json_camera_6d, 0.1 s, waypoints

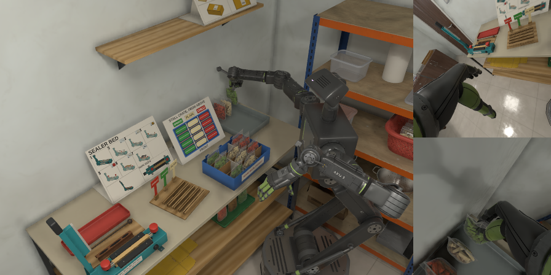R 164 -317 2409, -16 69 71, 47 -58 67, 3, tips 15 37 125, 21 55 125, 4 54 125, -10 40 66, -21 39 59. L 263 213 1395, 4 80 60, 100 -4 -1, 96, tips 15 12 123, 21 -106 124, 4 -106 125, -13 -107 122, -28 -104 102. Base. Camera 1361, -4 -80 -60
{"right": {"position": [0.164, -0.317, 2.409], "rotation": [-0.871, -0.435, 0.228, 0.465, -0.584, 0.666], "gripper": 0.003, "thumb": [0.015, 0.037, 0.125], "index": [0.021, 0.055, 0.125], "middle": [0.004, 0.054, 0.125], "ring": [-0.010, 0.040, 0.066], "little": [-0.021, 0.039, 0.059]}, "left": {"position": [0.263, 0.213, 1.395], "rotation": [-0.019, -0.599, 0.801, 0.999, -0.040, -0.006], "gripper": 0.096, "thumb": [0.015, 0.012, 0.123], "index": [0.021, -0.106, 0.124], "middle": [0.004, -0.106, 0.125], "ring": [-0.013, -0.107, 0.122], "little": [-0.028, -0.104, 0.102]}, "base": [0.000, 0.000, 0.000]}

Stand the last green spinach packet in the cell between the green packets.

{"right": {"position": [0.162, -0.372, 2.362], "rotation": [-0.878, -0.424, 0.223, 0.454, -0.588, 0.670], "gripper": 0.000, "thumb": [0.015, 0.041, 0.124], "index": [0.020, 0.052, 0.124], "middle": [0.005, 0.052, 0.124], "ring": [-0.010, 0.040, 0.065], "little": [-0.022, 0.040, 0.058]}, "left": {"position": [0.263, 0.214, 1.395], "rotation": [-0.019, -0.600, 0.800, 0.999, -0.040, -0.006], "gripper": 0.096, "thumb": [0.015, 0.012, 0.123], "index": [0.021, -0.106, 0.124], "middle": [0.004, -0.106, 0.125], "ring": [-0.013, -0.107, 0.122], "little": [-0.028, -0.104, 0.102]}, "base": [0.000, 0.000, 0.000]}
